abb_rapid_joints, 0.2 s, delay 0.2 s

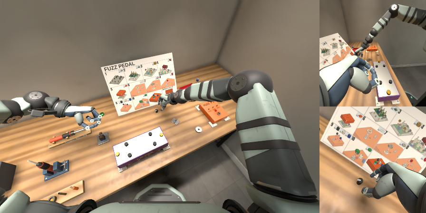R joints 111 5 26 82 -2 0 -14, 593 -4 60, -11 32 -94, 94 33 0, 22, tips 12 15 105, 13 63 105, 5 37 63, -9 33 55. L joints 154 41 -21 110 -45 -58 -32, 356 243 233, -56 -51 -66, -66 75 -1, 0, tips 14 -33 90, 16 -43 91, 6 -37 57, -8 -35 51. Torso joints 739. Base. Head 0 52. Camera 130 2 646, 62 0 -79, 0 -100 0
T_ROB_R: MoveAbsJ [111.3,4.9,25.9,82.1,-2.2,-0.1,-14.1], vmax, fine, tool0;
T_ROB_R: g_MoveTo 21.8;
T_ROB_R: Set_thumb [12.1,15.4,104.6];
T_ROB_R: Set_index [13.0,63.0,105.3];
T_ROB_R: Set_middle [5.4,36.6,62.9];
T_ROB_R: Set_ring [-8.7,33.3,55.1];
T_ROB_L: MoveAbsJ [153.6,41.1,-21.3,110.1,-44.8,-58.0,-31.6], vmax, fine, tool0;
T_ROB_L: g_MoveTo 0.0;
T_ROB_L: Set_thumb [14.1,-33.4,89.9];
T_ROB_L: Set_index [16.3,-42.7,91.3];
T_ROB_L: Set_middle [5.5,-37.3,56.7];
T_ROB_L: Set_ring [-8.3,-34.8,50.6];
Set_torso [739.1];
Set_base [0.0,0.0,0.0];
Set_head [0.0,51.5];

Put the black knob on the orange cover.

T_ROB_R: MoveAbsJ [105.6,1.1,26.8,76.4,-0.4,1.9,-11.6], vmax, fine, tool0;
T_ROB_R: g_MoveTo 14.2;
T_ROB_R: Set_thumb [12.7,19.0,104.6];
T_ROB_R: Set_index [13.0,60.9,105.3];
T_ROB_R: Set_middle [5.4,36.6,60.9];
T_ROB_R: Set_ring [-8.7,34.3,55.1];
T_ROB_L: Set_thumb [15.3,-36.1,88.8];
T_ROB_L: Set_index [16.5,-41.2,90.4];
T_ROB_L: Set_middle [5.5,-37.3,56.8];
T_ROB_L: Set_ring [-8.3,-34.7,50.7];
Set_base [0.1,-0.1,0.0];
Set_head [-0.1,51.5];
